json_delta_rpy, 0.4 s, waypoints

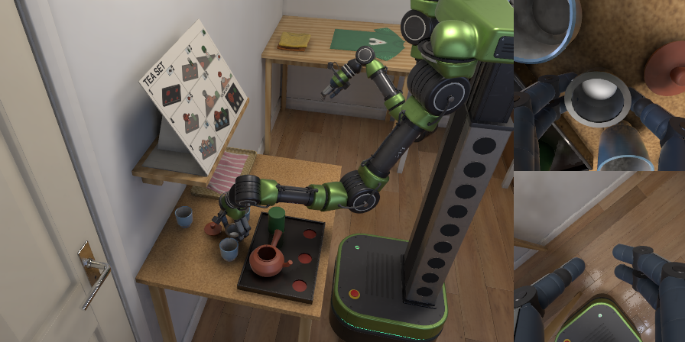R 383 -359 151, 41 -29 -87, -57 -82 0, 28, tips 0 -23 146, 12 22 146, -12 22 147. L 602 378 30, -1 0 -100, 86 -51 0, 42, tips 0 30 146, 12 -28 147, -12 -29 147. Base. Camera 314 1288 1070, 17 -75 -64, -98 -22 0

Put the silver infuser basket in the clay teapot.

{"right": {"position": {"x": 0.0, "y": -0.2, "z": -0.1}, "thumb": {"thumb_x": 0.0, "thumb_y": -0.4, "thumb_z": 0.2}, "index": {"index_x": 0.0, "index_y": -0.1, "index_z": 0.1}, "middle": {"middle_x": 0.0, "middle_y": 0.1, "middle_z": -0.1}}, "left": {"position": {"x": -2.3, "y": 1.8, "z": 12.9}, "grip": 0.20, "thumb": {"thumb_x": 0.0, "thumb_y": -7.3, "thumb_z": -1.9}, "index": {"index_x": 0.0, "index_y": 4.6, "index_z": -1.3}, "middle": {"middle_x": 0.0, "middle_y": 4.6, "middle_z": -1.3}}, "base": {"forward": 0.0, "left": -0.1, "turn_left": 0.0}}
